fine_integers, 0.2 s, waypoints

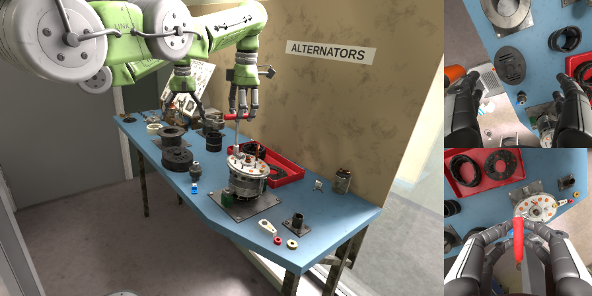R 537 -42 263, 0 -1 -100, -31 -95 1, 13, tips 18 -14 146, 18 16 146, -18 15 147, -18 -14 147. L 481 226 194, 0 0 -100, 94 -34 0, 126, tips 18 73 147, 18 -74 147, -18 -74 147, -18 74 147. Base. Camera 64 -592 500, 54 73 -43, 82 -58 4
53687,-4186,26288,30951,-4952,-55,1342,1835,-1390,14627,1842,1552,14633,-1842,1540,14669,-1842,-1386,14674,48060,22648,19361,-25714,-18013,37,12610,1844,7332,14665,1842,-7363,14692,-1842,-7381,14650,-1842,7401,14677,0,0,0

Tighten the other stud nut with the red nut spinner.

53381,-4117,26271,30907,-5292,1,2067,1835,-1774,14539,1842,1872,14525,-1842,1943,14567,-1842,-1764,14549,48056,22582,19381,-25742,-18028,-77,12610,1844,7373,14671,1842,-7405,14706,-1842,-7335,14722,-1842,7392,14684,80,7,1
